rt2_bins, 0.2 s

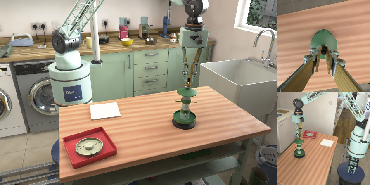R 730 573 279, 0 0 -100, -33 -95 0, 15. Camera 1646 1 703, -85 28 -44, 31 95 0

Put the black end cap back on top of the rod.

0 128 128 122 128 128 128 255
